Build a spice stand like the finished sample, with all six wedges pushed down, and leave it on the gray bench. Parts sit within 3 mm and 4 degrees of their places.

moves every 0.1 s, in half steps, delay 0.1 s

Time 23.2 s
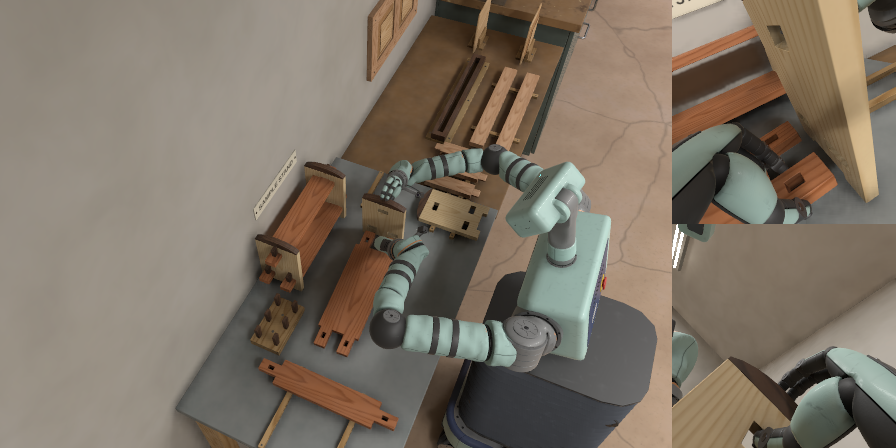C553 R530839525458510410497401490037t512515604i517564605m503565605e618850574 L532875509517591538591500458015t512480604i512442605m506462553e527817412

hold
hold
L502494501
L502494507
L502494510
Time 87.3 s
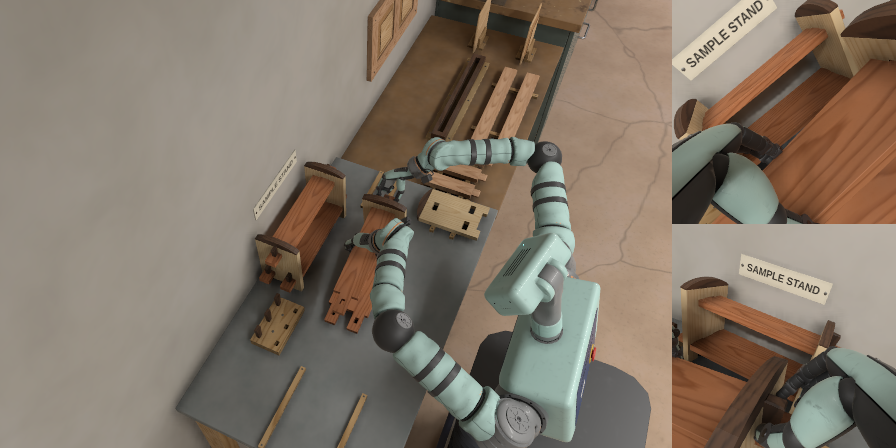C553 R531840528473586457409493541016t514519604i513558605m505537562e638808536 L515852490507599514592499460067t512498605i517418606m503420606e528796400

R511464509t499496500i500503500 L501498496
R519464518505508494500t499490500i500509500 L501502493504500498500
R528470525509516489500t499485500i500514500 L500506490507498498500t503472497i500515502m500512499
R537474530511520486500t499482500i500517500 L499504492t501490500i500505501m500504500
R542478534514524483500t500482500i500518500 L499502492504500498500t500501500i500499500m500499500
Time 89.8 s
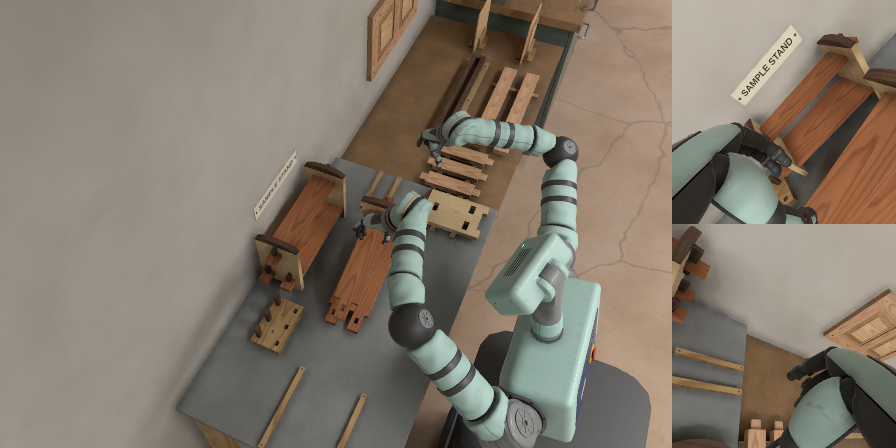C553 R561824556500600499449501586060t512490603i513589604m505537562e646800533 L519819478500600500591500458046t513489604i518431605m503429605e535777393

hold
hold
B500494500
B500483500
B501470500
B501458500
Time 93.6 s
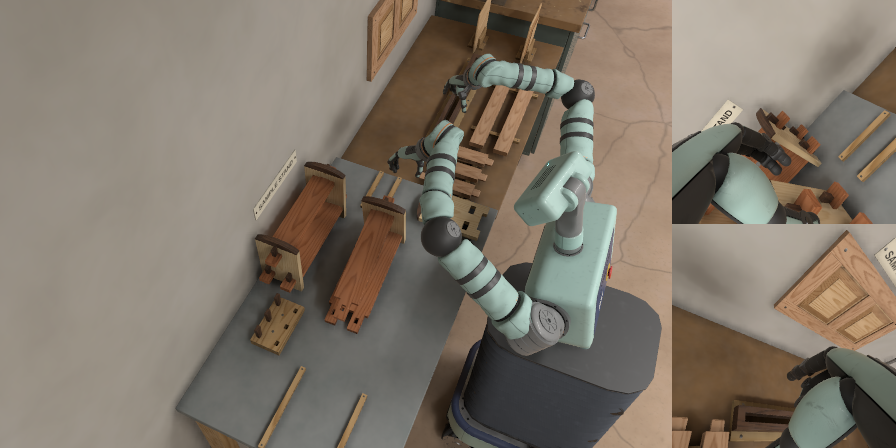C553 R586824613500600499450501586060t513490603i513589604m505537562e670801590 L544819536500600500591499458049t513491604i518430605m503429605e556781451

L516510518e502530530
L530526532
L542546544
L545562546
L544572541
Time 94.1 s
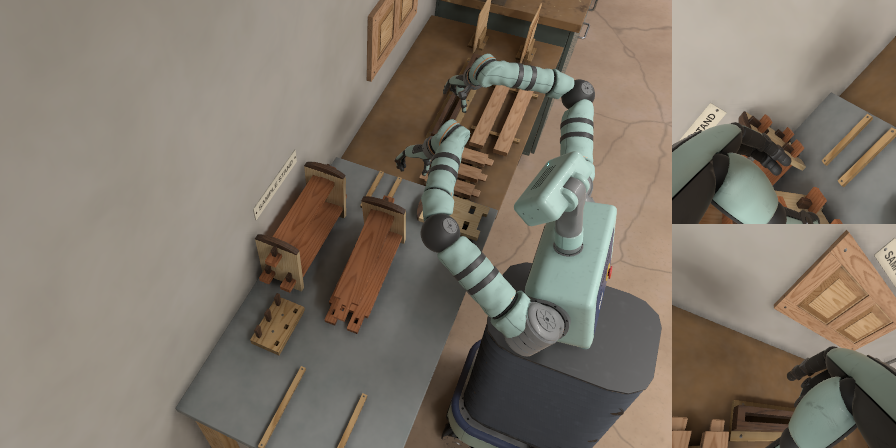C553 R586824613500600499450501586060t513490603i513589604m505537562e670800589 L552830546500600499591499458049t513491604i518430605m503429605e559791462

L542578534
L539582529
L532586524502500501500
L531588520e509570530
L524588514e504584527
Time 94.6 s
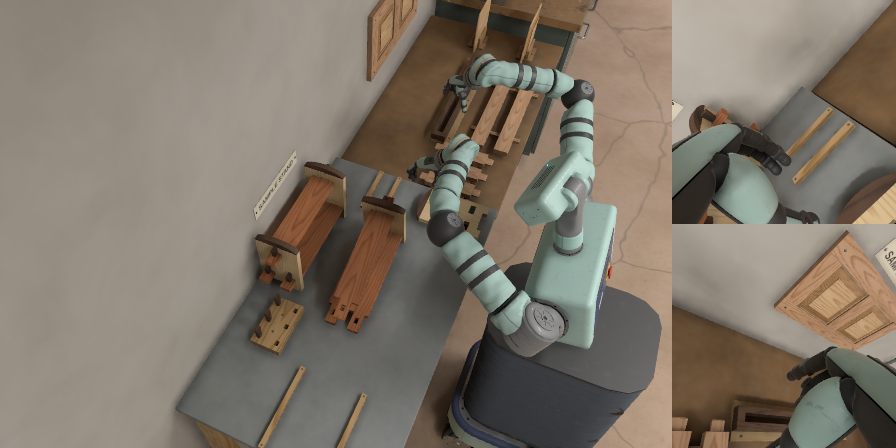C553 R586824613500600499450501586060t513490603i513589604m505537562e670801589 L561851554500600499591500458049t513491604i518430605m503429605e563800470

L518586509e504582521
L513570506e506560512
L507548501
L504522498
hold
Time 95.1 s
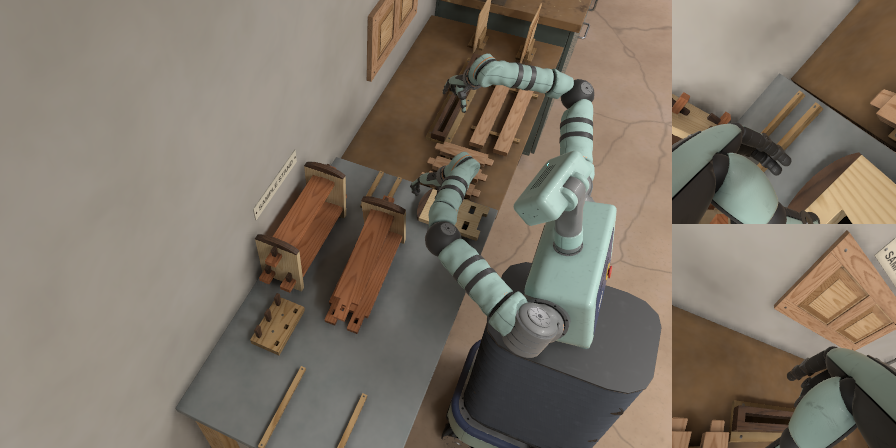C553 R586824613500600499450501586060t513490603i513589604m505537562e670800589 L565870556500600500591500458049t513491604i518430605m503429605e564817475

hold
hold
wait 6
L501504496
L501514496
L502524494
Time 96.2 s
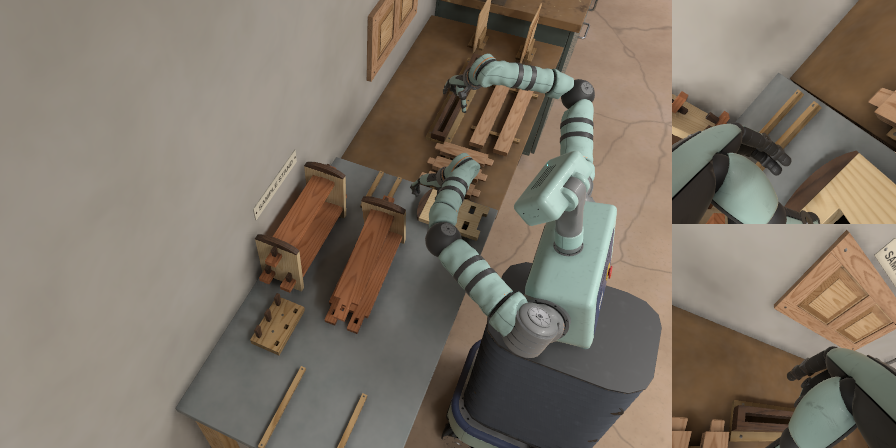C553 R586824613500600499450501586060t513490603i513589604m505537562e670800589 L565871556500600500591500458049t513491604i518430605m503429605e564818475

L502530494502498501500
L504530495
L503524497e506506502
L501514496e506498505
L500506497e505498504
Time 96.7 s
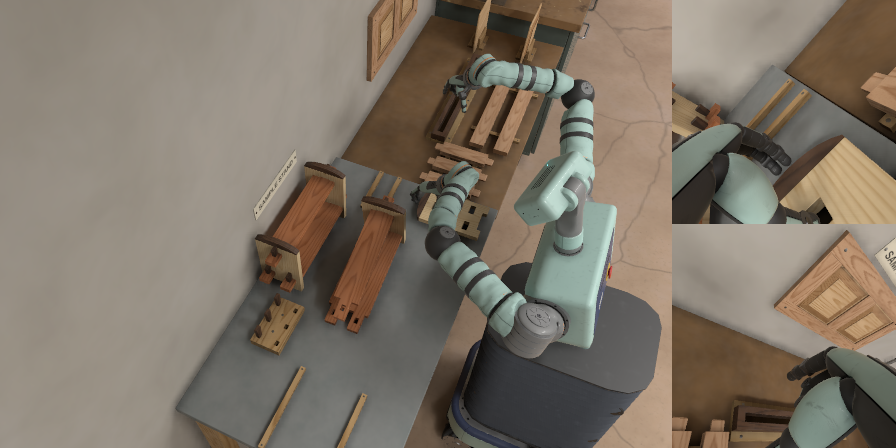C553 R586824613500600499450501586060t513490603i513589604m505537562e670800589 L565879556500600500591500459049t513491604i518430605m503429605e564821475

Le505500504
L503498497
hold
Lt500497500i500502500m500503500
Lt500495500i500505500m500505500
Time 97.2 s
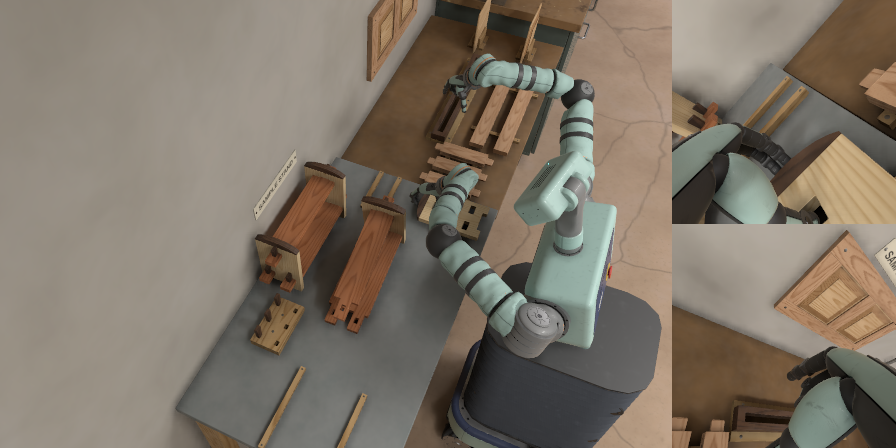C553 R586824613500600499450501586060t513490603i513589604m505537562e670800589 L565880556500600500591501459049t513491604i518430605m503429605e565821475

Lt500495500
Lt500495500i500505500m500505500
Lt500501500i500501500m501500500
Lt501487498i500509499m500504499
Lt502474493i500517496m500508498
Lt503464488i499524494m500512497
hold
L500488497t503464488i499525493m501514497
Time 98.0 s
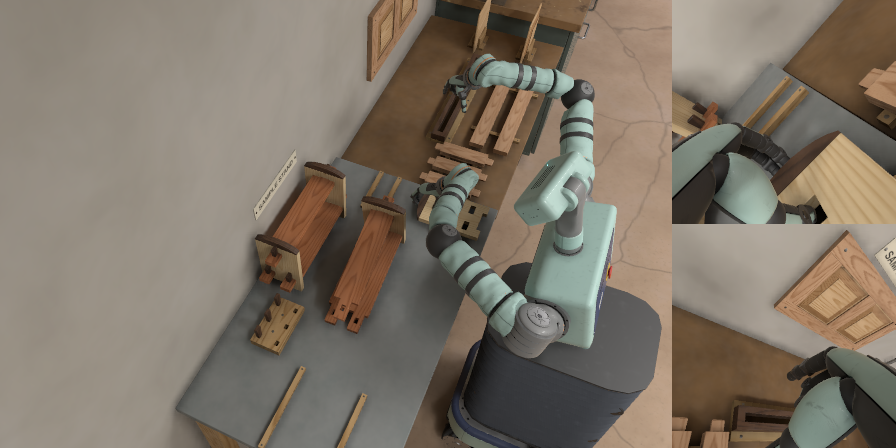C553 R586824613500600499450501586060t513490603i513589604m505537562e670800589 L565880556500600500591501459038t513485604i518435605m503435605e565821475

L501476496t504465487
L501458493503502500500
L502442488506502502500
L500424477513506506500
L501412467520512511500
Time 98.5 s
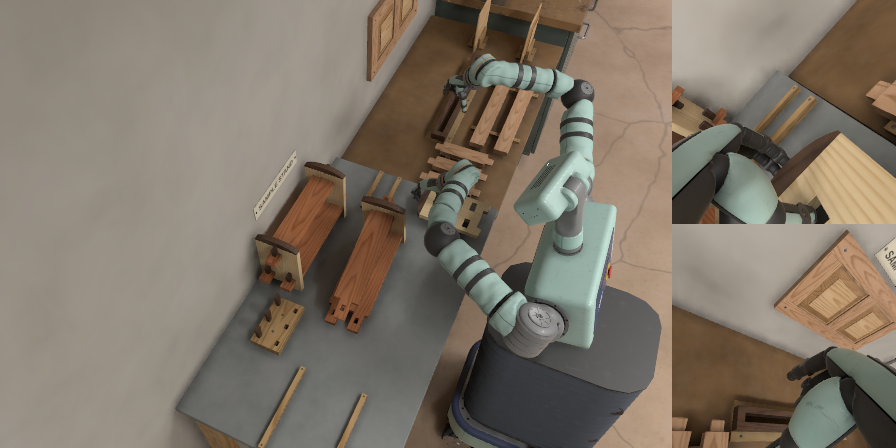C553 R586824613500600499450501586060t513490603i513589604m505537562e670800589 L565873555498600503591503458037t513486605i518436605m504436605e562816473

L500408459523516513500
L499408453526518513500
L498410452527520511500
L496414453524522512500
L494416454524522512500
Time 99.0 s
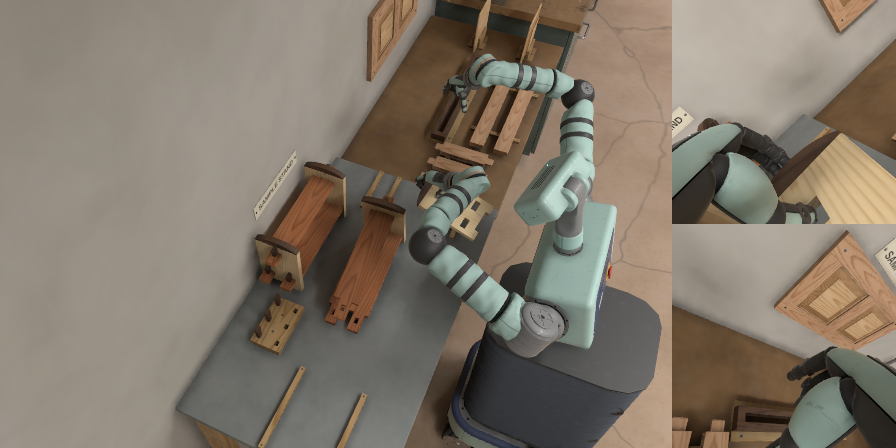C553 R586824613500600499450501586060t513490603i513589604m505537562e670800589 L564847544488595529580526447037t513486605i518436605m504436605e548800454

L491418454524522512500
L485422452524522512500
L480424448524522512500e466496411
L473428445524522512500e468504402
R501496496 L465432441525522510500e472516395
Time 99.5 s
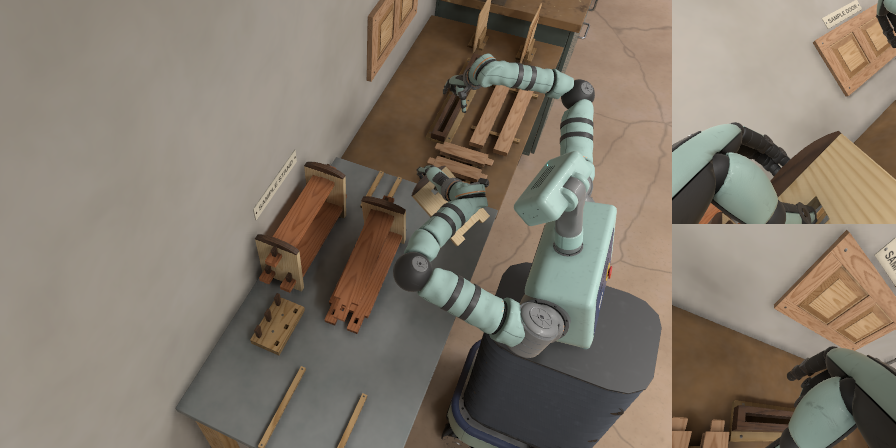C553 R586824613500600499450501586060t513490603i513589604m505537562e670800589 L560828534486585551565547440037t513486605i518436605m504436605e540798436

R498496490 L456438436528520510500e478524387
R489494478500498500500 L447446432527520509500
R474492456499494502500 L438458427524520509500
R460492435497490503500 L434466423524520509500
R449492420496488502500 L430476421522520508500
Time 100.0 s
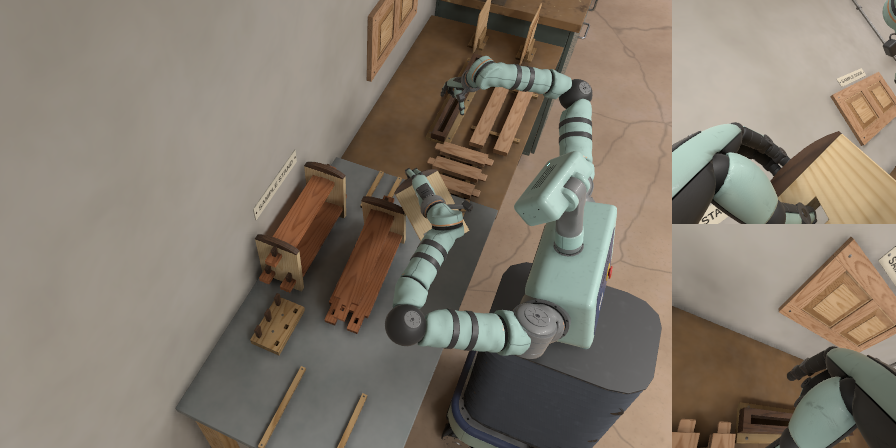C553 R583824608500600499448501585060t512490603i513589604m505537562e668800590 L547812518490569572548567443037t513486605i518436605m504436605e535804404

R445492412496488502500 L429482419519520508500
R445490412496488505500 L432488419518520509500
R446492410496486505500 L433492417518520509500
R446492410496486505500 L437494416517520511500
R448492412496486505500 L438498414515520510500
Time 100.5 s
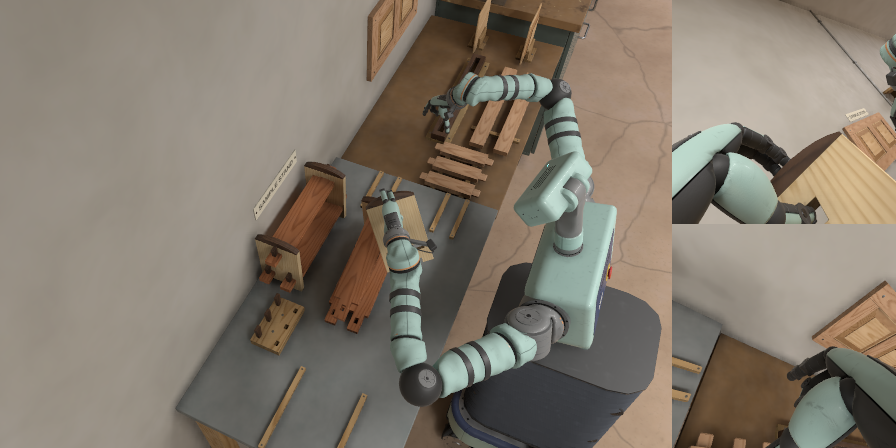C553 R568822585497600495438502578060t513490603i513589604m505537562e652800591 L528808496500553585531581450037t513486605i518436605m504436605e543813375

R449492410496486505500 L440500413515520510500e524526460
R449492410496488505500 L441502414515520510500e517528473
R449492410495488506500 L441506414514520509500
R449492410495486506500 L443508415514520509500
R452494410498486506500 L445514415515520507500
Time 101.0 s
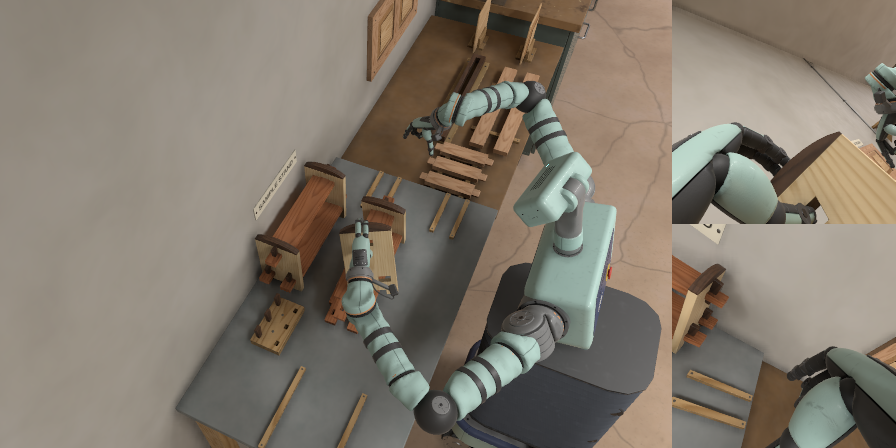C553 R552821561494599492429501570060t513490603i513589604m505537562e633798587 L512809473511541590513590457037t513486605i518436605m504436605e550819364

R454494411498488506500 L445520415517520504500
R454498411498488506500 L449528417522522502500
R453500408498488506500 L453534421523522500500
R455504409496488505500 L459540430526520500500t505463486i499523493m499512496
R456508411495488506500 L465544438530518498500
